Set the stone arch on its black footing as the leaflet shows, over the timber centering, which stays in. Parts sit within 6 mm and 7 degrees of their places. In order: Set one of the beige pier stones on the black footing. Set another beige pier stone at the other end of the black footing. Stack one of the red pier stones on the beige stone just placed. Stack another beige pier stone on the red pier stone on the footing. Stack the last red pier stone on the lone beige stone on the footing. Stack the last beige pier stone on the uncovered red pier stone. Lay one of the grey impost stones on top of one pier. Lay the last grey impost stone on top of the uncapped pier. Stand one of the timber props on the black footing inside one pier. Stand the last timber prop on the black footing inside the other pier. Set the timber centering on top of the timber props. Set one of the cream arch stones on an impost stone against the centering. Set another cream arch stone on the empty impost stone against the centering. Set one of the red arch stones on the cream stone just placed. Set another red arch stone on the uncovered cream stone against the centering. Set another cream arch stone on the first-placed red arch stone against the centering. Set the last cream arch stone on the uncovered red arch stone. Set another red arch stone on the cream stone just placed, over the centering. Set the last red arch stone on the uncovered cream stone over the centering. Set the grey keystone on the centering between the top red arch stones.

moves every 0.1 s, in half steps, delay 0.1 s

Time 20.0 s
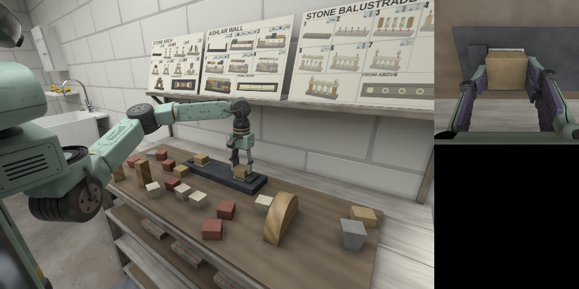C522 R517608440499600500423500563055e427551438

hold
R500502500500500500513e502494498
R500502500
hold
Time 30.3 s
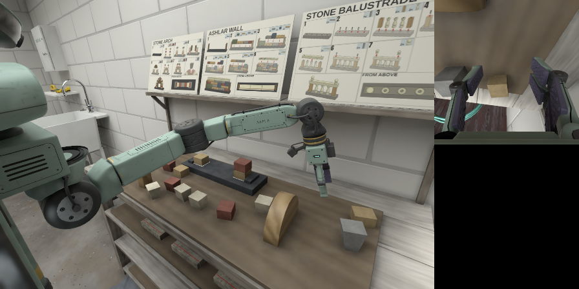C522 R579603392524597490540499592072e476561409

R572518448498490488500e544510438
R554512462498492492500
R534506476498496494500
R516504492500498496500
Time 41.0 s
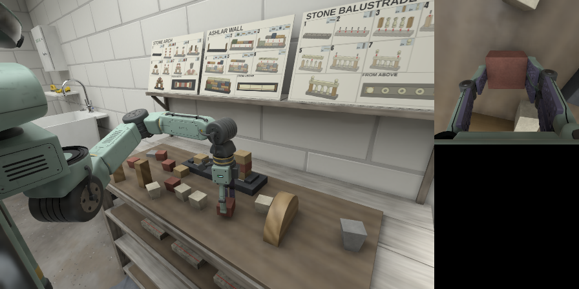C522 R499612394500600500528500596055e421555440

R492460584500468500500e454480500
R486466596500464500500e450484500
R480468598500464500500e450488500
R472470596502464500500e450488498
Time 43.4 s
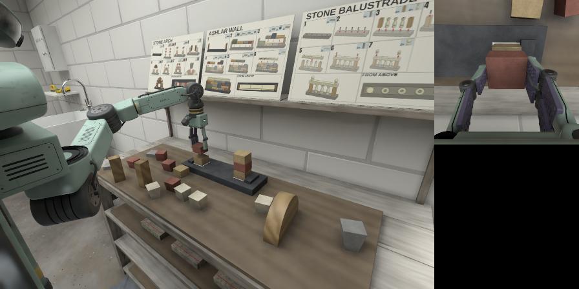C522 R471594477500600500422500563055e391549438

R500512500
R500516500498502502500
R498516500
R500514500500500500500
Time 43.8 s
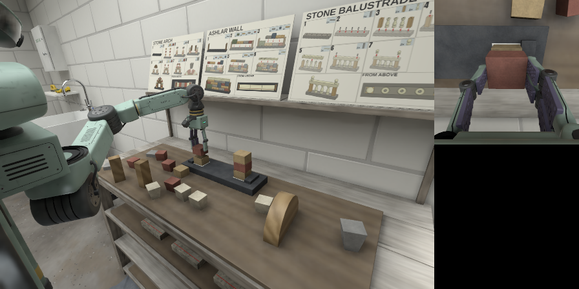C522 R471597477500600499423500564055e392551439

R500510500
R500506500
R500504500500500500513
hold
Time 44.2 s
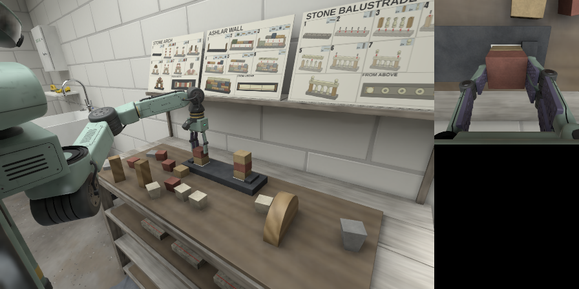C522 R471600478500600499423500564055e391552439

hold
hold
hold
hold
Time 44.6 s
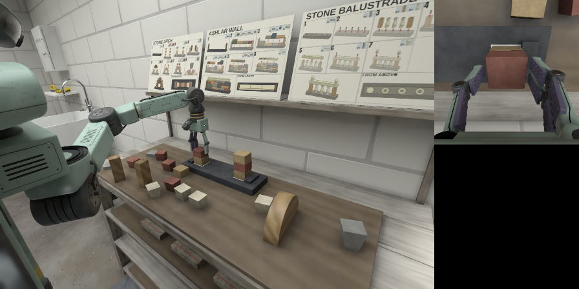C522 R471600478500600499423500564068e391552439

hold
R500492500
R498480498
R494464496e500476494
R486456492500502500500e490472490
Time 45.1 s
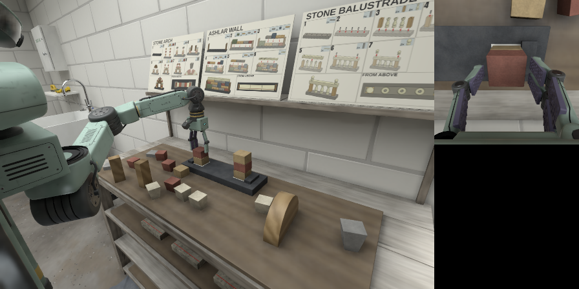C522 R471598477500600499423500564068e391551439

R460472476e458484486
R434502460500504500500e424502480
R422528456500506500500e412514476
R424546456500506500500e414522474
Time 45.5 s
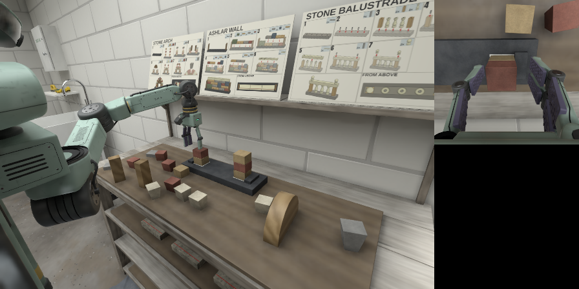C522 R463592472500600500424500565068e382548436

R442558464498504500500e432532480
R460564474498504500500e450536486
R478554486e472524492
R492534494500502500500
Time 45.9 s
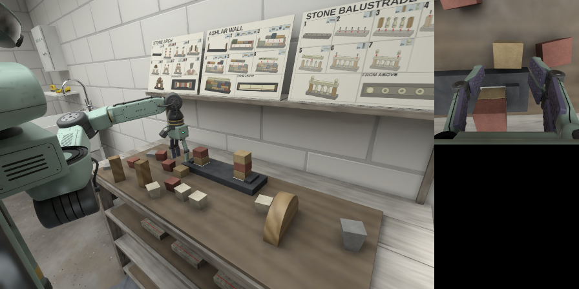C522 R450604465500600500427500568068e367554431

R498516498
hold
hold
hold
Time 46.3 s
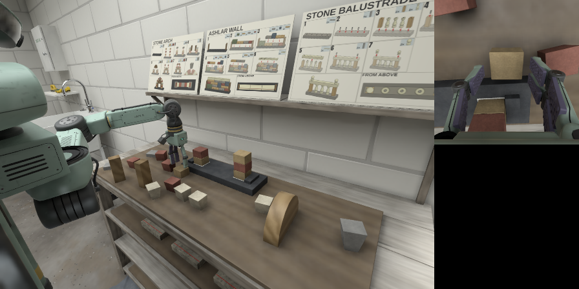C522 R449609464500600500427500569068e365556431

R500508500
R500520502
R500530502
R500530500500500500495
R500524500
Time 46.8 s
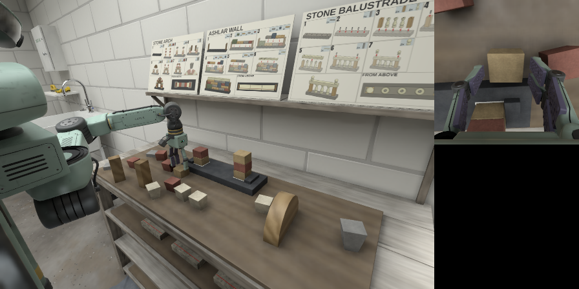C522 R449613464500600500427500569068e365558431

R500514500
R500506500
R500502500
hold
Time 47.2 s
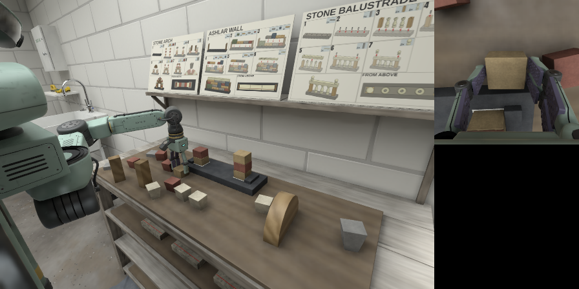C522 R449616464500600500427500569063e365560431

R500500500500500500485
hold
hold
hold
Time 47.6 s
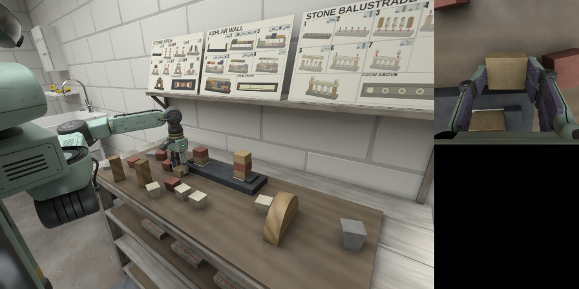C522 R449616464500600500427500569055e365560431

hold
hold
R500494500
R500486500500500500504
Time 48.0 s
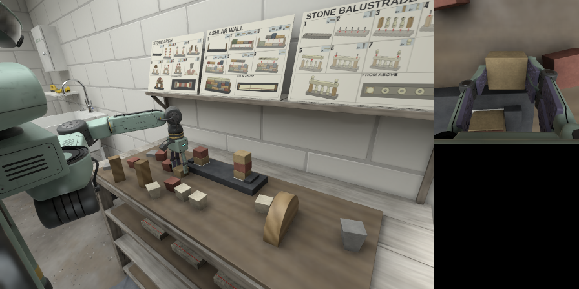C522 R449616464500600500427500569055e365560431

R500468500
R502448500500498500500e506468496
R506428504e514458498
R516410510500498500500e526454502
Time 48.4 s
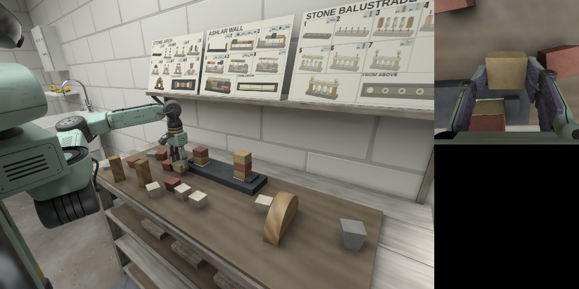C522 R449608464500600500426500568055e365557431

R528406516500496500500e540452506
R540408524500496500500e558454512
R554420532500496500500e572462516
R566434540500496500500e584468518
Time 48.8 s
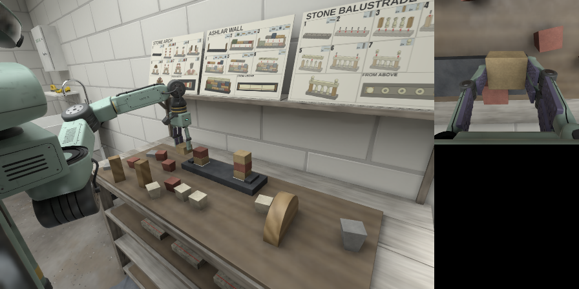C522 R456588469500600499425500566055e374547432

R566460540502496500500e582480518
R558496536502496500500e566498516
R540520526e542510512
R520528512e516512508
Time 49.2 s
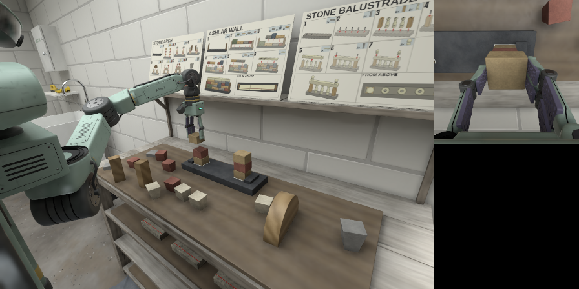C522 R470582477500600499423501564055e391543436

R504520504502498500500
hold
R498502500
hold
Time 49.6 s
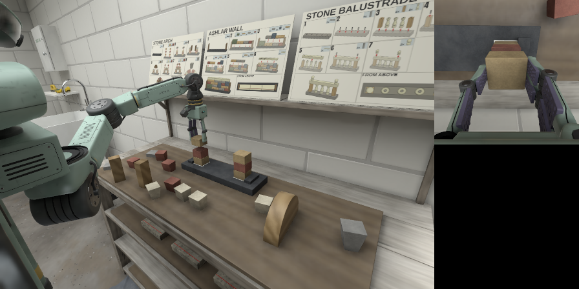C522 R471585478500600500422500563055e393544437

hold
hold
R500504498
R500512498500502500500
R500516498
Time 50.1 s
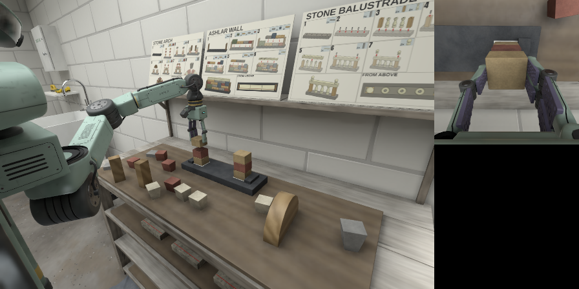C522 R471586477500600500423500563055e393545437

R500518500
R500514500
R500510500
R500506500
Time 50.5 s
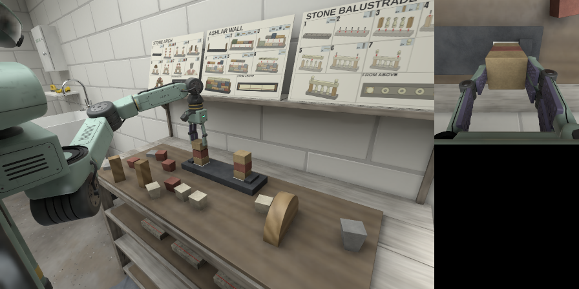C522 R471590477500600500423500564055e392547438

R500504500500500500513
hold
hold
hold
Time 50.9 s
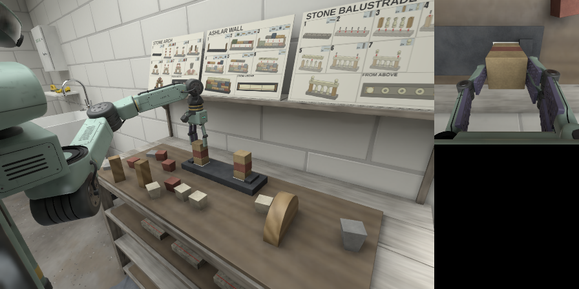C522 R471591477500600500423500564063e392547438

hold
hold
hold
R500490500
R498476500500500500524
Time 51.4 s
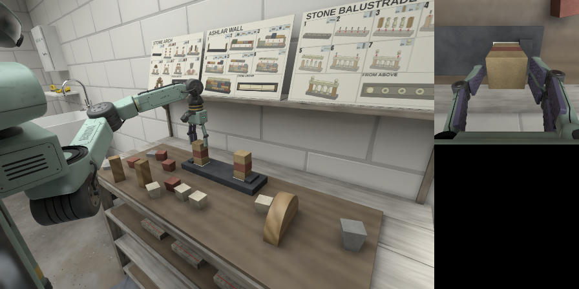C522 R471591477500600500423500564068e392547438

R496456504500498500500
R492442516500496500500e512470490
R474450546500494500500e512474492
R454472574500492500500e510490498
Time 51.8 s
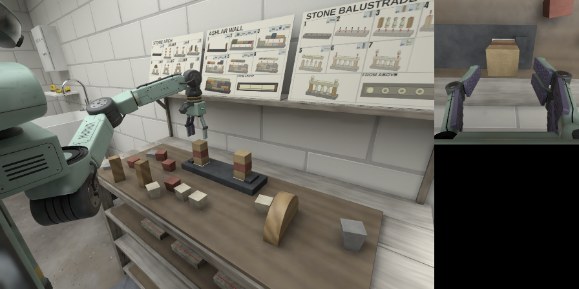C522 R469580480500600500422500562082e394543437

R442498586500490500500e504506502
R436516586502488500500e502514506
R430528582502490500500e498518506
R426534576502490500500e496520508
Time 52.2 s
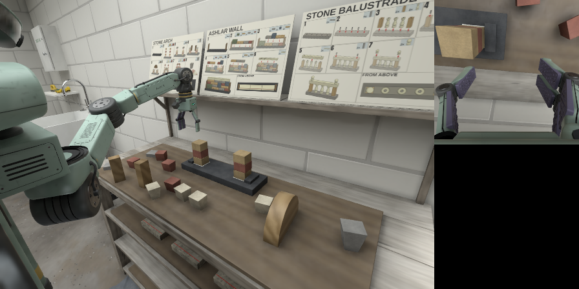C522 R457580499500600499417501556092e395543437

R422540572502488502500e496522508
R422544566502488502500e492528506
R418548558502490500500e486526506
R414552552502490500500
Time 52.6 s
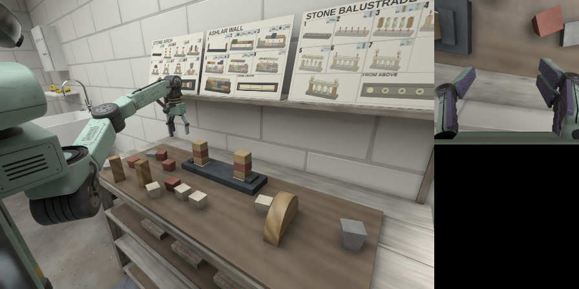C522 R440589514500600499413500549092e395549439

R412554544502490500500
R412554536502490502500
R408554528500488502500
R406556520500488500500
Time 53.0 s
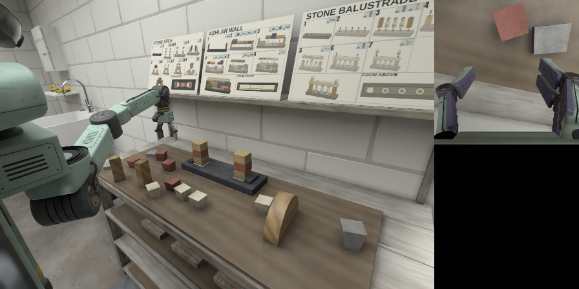C522 R420601523500600500409500542092e391555439

R412552508502490500500e444518490
R420548500502492500500
R442534494500494500500
R466520494500496500500
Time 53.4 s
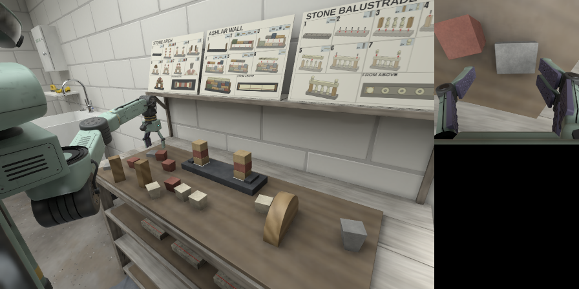C522 R403611525500600500407500536092e380560438

R484508496
hold
R500500500
hold
R500502500
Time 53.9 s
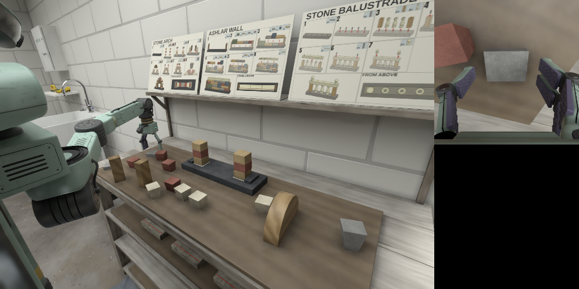C522 R399614524500600500406500534092e376562437

R500508500
R500518502500498502492
R502526502
R502528500500500500488
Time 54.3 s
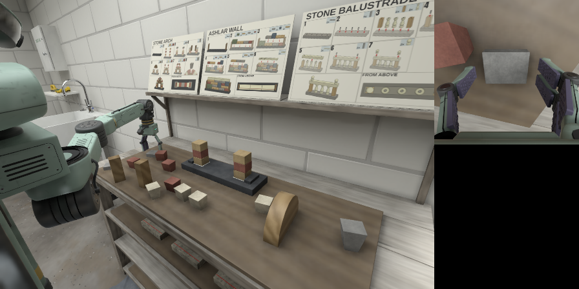C522 R399616524500600500406500534088e376563437

R500522500500500500500
R500514500
hold
R500502500
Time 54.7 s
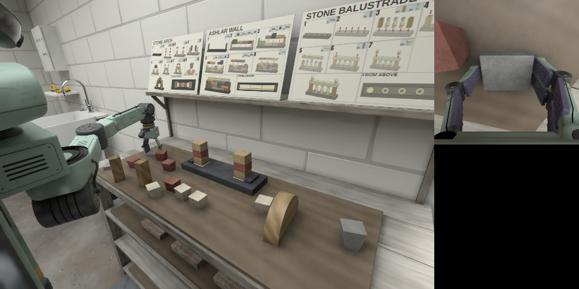C522 R399621524500600500406500534078e376565437

R500500500500500500484
R500500500
hold
hold
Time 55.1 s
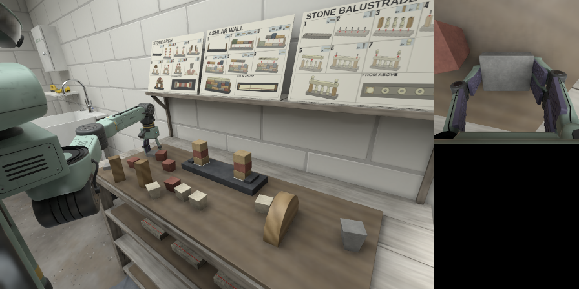C522 R399621524500600500406500534070e375565437

hold
hold
R500498500
R500490500
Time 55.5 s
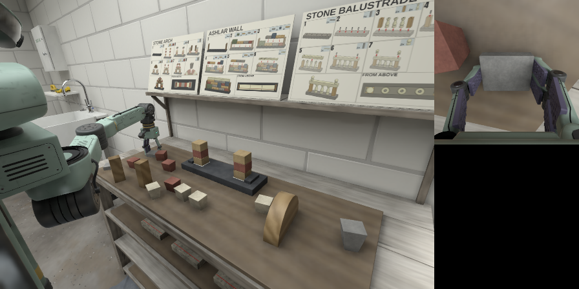C522 R399621524500600500406500534070e375565437

R500478500500500500504
R500456500500506500500
R502434500500514500500
R506416496502522500500e512454498
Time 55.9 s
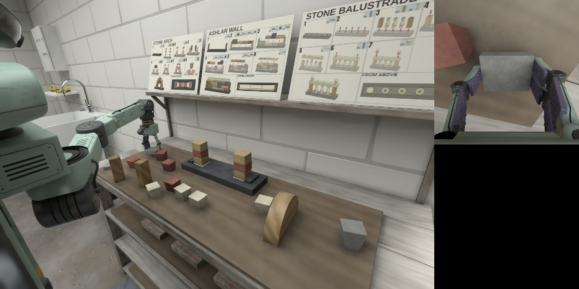C522 R399614524500600500407500537070e376563437

R512404492502532500500e514448496
R528404484502536500500e512452494
R546412474500536498500e510456492
R566432462500536500500e500466490
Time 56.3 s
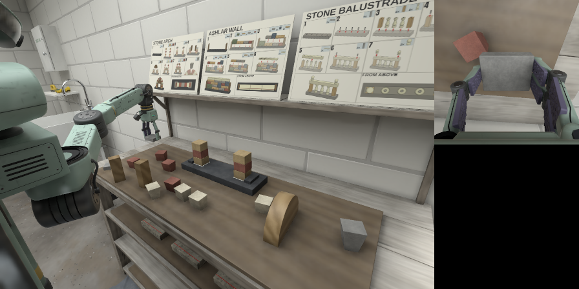C522 R404594521500600502418499558070e379553436

R580450454500538500500e496474490
R586468450500536500500e496482492
R588480450500534498500e500488496
R592486448500536498500e504492498
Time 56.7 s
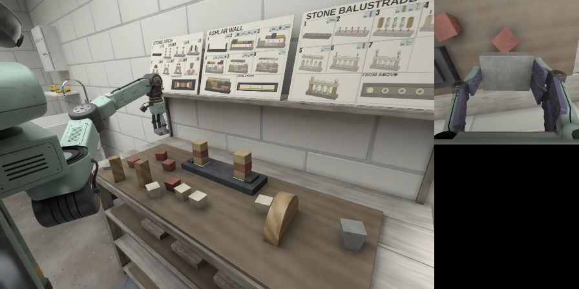C522 R421584511500600502437499578070e378547434

R592490446500536500500e510496500
R590492446500534500500e518494504
R592494444500536500500e520496504
R590494442500536500500e524496506
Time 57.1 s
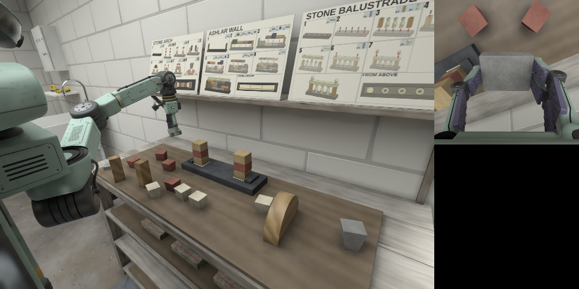C522 R441582499501600503461498592070e380545434

R588494442500534500500e530496508
R586494442500534500500e534496508
R588494440498534500500e540496508
R588492438498536500500e544496508
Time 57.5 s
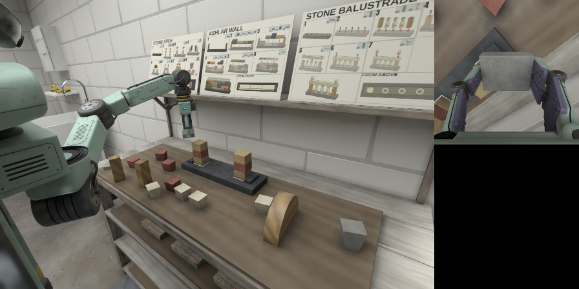C522 R460581486501600503487497599070e386544435

R586492438500534500500e546496508
R584494438500532500500e548496506
R582494438500534500500e552496504
R582494436500534500500e556496502
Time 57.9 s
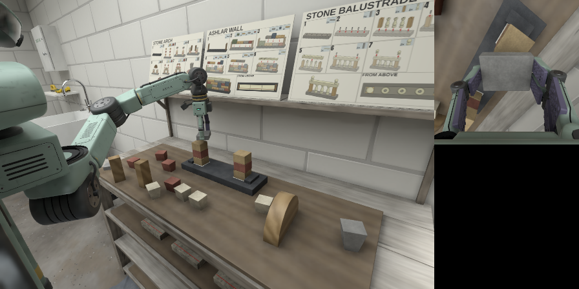C522 R480580472501600502513498599070e397543437

R582492432500532500500e562496502
R582492430498532502500e562496498
R580494430498534502500e566496496
R576496430498534500500e566498494
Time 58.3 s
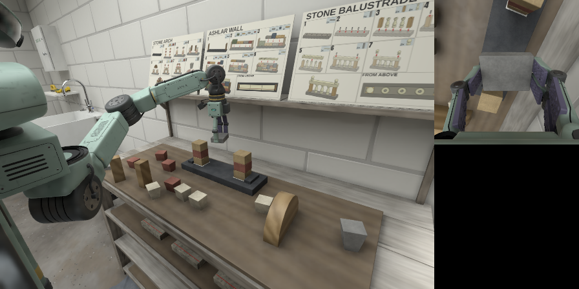C522 R498578456500600501538498592070e411542437

R574498432500532500500e566502492
R568500438500528500500e562502490
R558506450498522500500e552502490
R540512470498516500500
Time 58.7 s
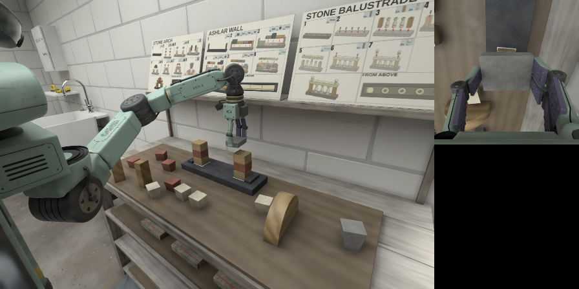C522 R513578442500600501558499581070e425542435

R520514492500508500500
R508508500500504498500
hold
hold
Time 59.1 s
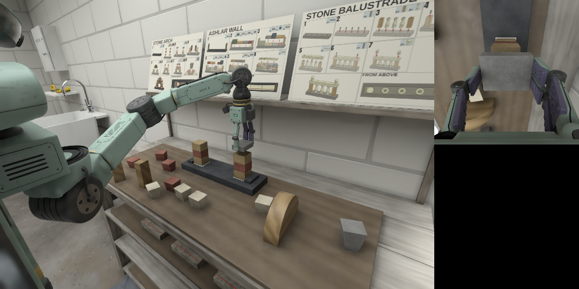C522 R518581440500600500563500577070e431543434

hold
hold
hold
R498498502
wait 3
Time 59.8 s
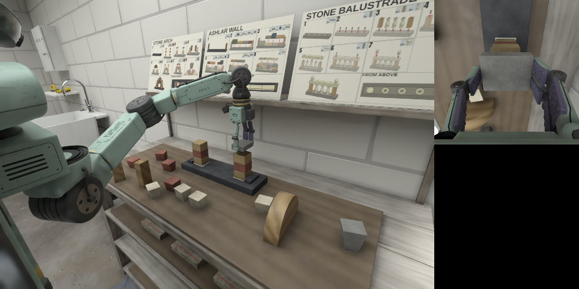C522 R517581440500600501563499577070e430543434

R500506498
R498512498500500502500
R498516498
R500516498
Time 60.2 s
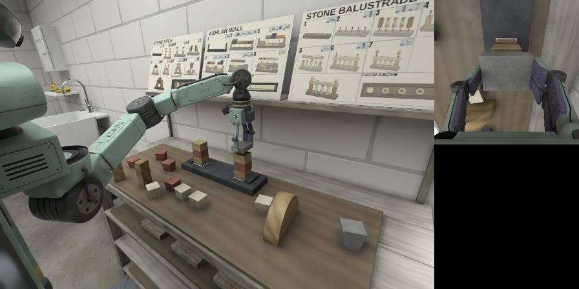C522 R517582440500600501563500577070e430544435

R500514500
R500510500
R500506500
R500504500500500500513
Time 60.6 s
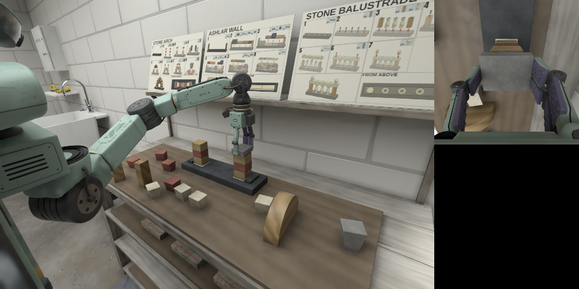C522 R517585440499600501563500577070e430546435

hold
hold
hold
hold
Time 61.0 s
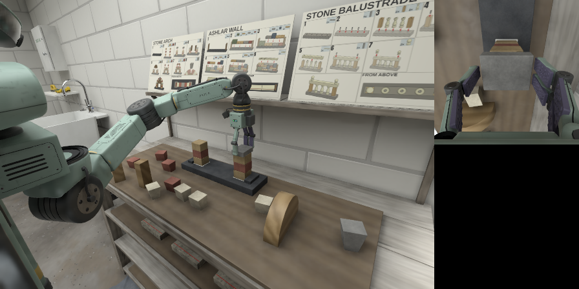C522 R517586440499600501563500577083e430546435

hold
hold
R500490500
R496480500500500500509
R484468504500502500500e488480496
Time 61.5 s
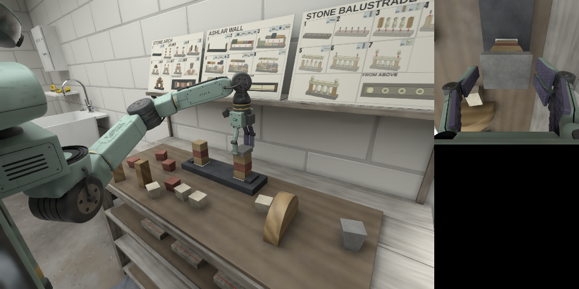C522 R517584440499600501563500577083e430546435

R464462510500504500500e470476498
R436472520500508500500e442488508
R410484528500510500500e416500514
R400494532498510500500e406506512
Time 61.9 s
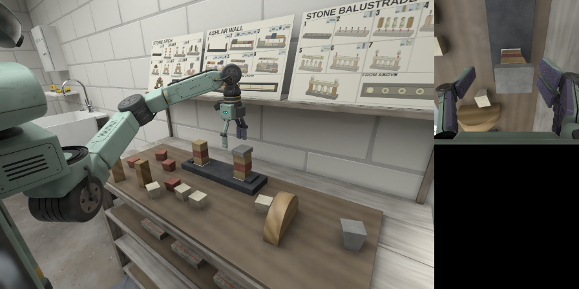C522 R506578443500600501567500574092e423542436

R396498534498510502500e406510508
R398500532500512502500e408510502
R398502532500512502500e408514498
R396504532498512502500e406500486
